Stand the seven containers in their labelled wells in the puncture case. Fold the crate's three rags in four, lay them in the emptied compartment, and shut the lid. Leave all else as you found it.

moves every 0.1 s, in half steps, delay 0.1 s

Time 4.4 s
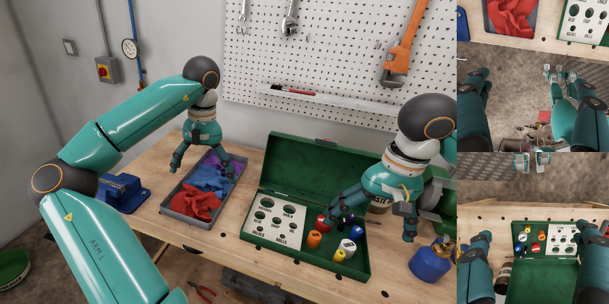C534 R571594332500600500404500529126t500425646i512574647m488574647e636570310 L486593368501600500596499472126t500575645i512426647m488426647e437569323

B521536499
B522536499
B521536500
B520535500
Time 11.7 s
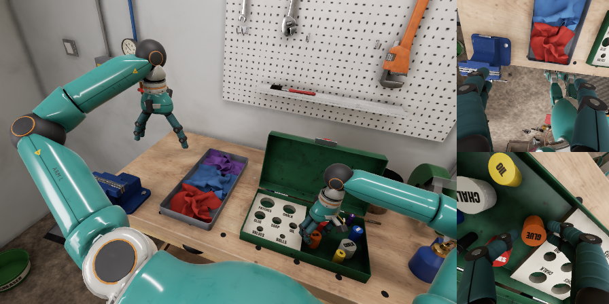C534 R575656373500600500405500467041t500471646i512529646m488529646e636597327 L453593403501600500596499472126t500575645i512426647m488426647e403569360

Rt500505500i500495500m500495500
Rt500505500i500495500m500495500
Rt500501500i500495500m500495500
Rt500503499i500499500m500499500
Rt500507498i500497499m500497499
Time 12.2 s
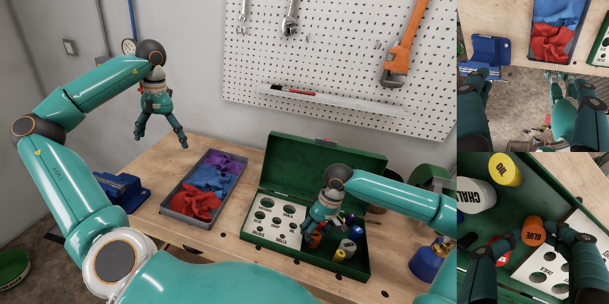C534 R575656373500600500405500467031t500475646i512523647m488523647e636597327 L453593403501600500596499472126t500575645i512426647m488426647e403569360

Rt500511497i500495498m500495498
Ri500494498m500494498
Ri500493498m500493498
Ri500492498
hold
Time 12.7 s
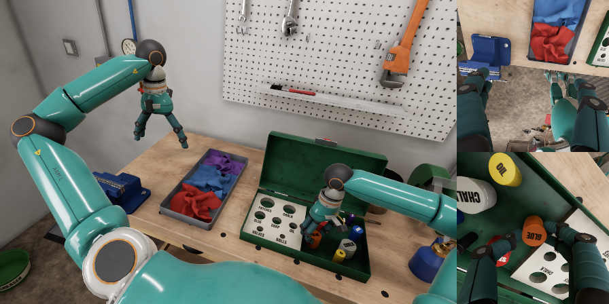C534 R576656373500600500405500468029t500477646i512523647m488523647e636597327 L453593403501600500596499472126t500575645i512426647m488426647e403569360

hold
R500494500
R500486500
R500474500
R498464502
R484460510500492500500
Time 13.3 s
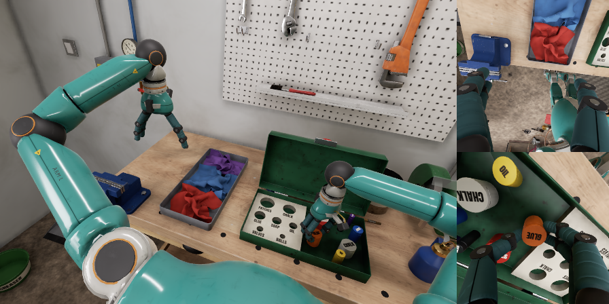C534 R576653373500600500405500467029t500477646i512523647m488523647e636595327 L453593403501600500596499472126t500575645i512426647m488426647e403569360

R468466520500484500500
R452482528500478500500
R442494534500472500500e454498548
R440500534500470500500e448498548
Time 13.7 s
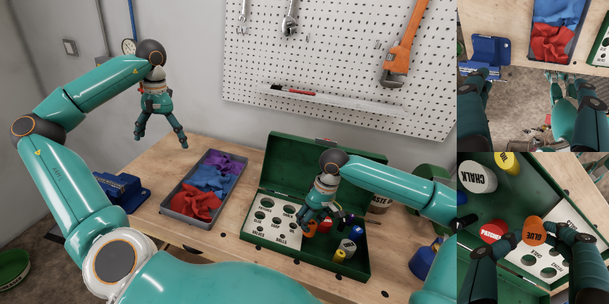C534 R569646376500600500409500458029t500477646i512523647m488523647e630593333 L453593403501600500596499472126t500575645i512426647m488426647e403569360

R438500536502470500500
R438502536502470500500
R438502536500470500500
R438500536500470500500
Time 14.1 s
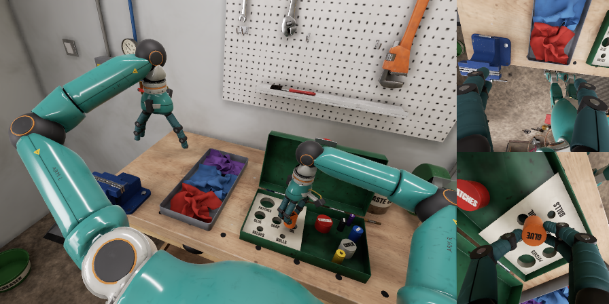C534 R555646384500600500422500438029t500477646i512523647m488523647e618594344 L453593403501600500596499472126t500575645i512426647m488426647e403568359

R440500536500470502500
R442500534502470502500
R444500532502472500500
R456506526502478500500
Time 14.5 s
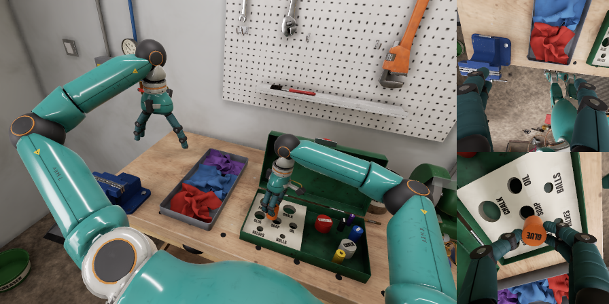C534 R542646392500600499438499421029t500477646i512523647m488523647e605595352 L453593403501600500596499472126t500575645i512426647m488426647e403568359

R470512518500486500500
R486514508500492500500
R496512502e498500500
R500508500 Le500506504
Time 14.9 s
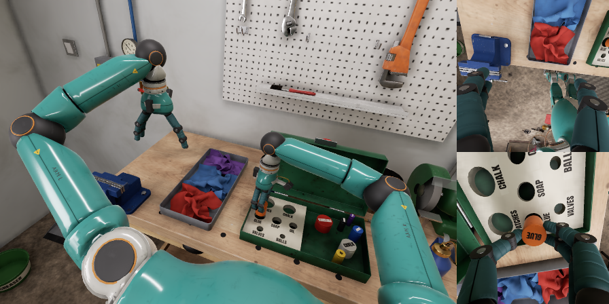C534 R535648396500600499448500414029t500477646i512523647m488523647e597596355 L453593403501600500596499472126t500575645i512426647m488426647e403568359

hold
hold
hold
hold
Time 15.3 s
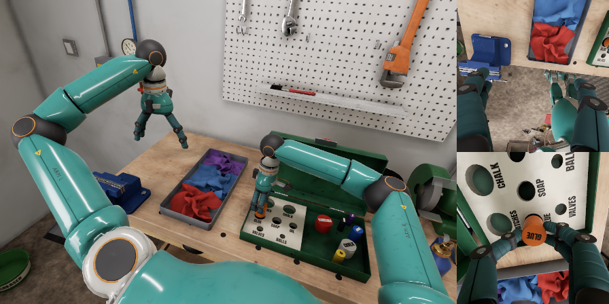C534 R535649397500600500449500414029t500477646i512523647m488523647e597596355 L453593403501600500596499472126t500575645i512426647m488426647e403569360

R500502500
R500504500
R500506500
R500510498
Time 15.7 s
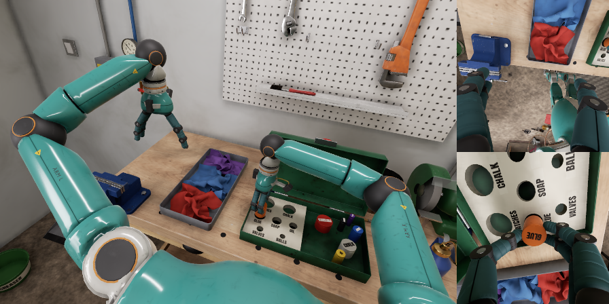C534 R535650397500600500448500414029t500477646i512523647m488523647e597596355 L453593403501600500596499472126t500575645i512426647m488426647e403569360

R500510498
R502510500
R500510500
R500510500
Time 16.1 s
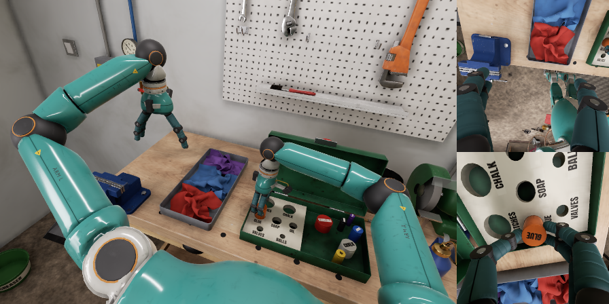C534 R535652396500600500448500414029t500477646i512523647m488523647e598598355 L453593403501600500596499472126t500575645i512426647m488426647e403569360

R500510500
R500510500
R500510500
R500510500
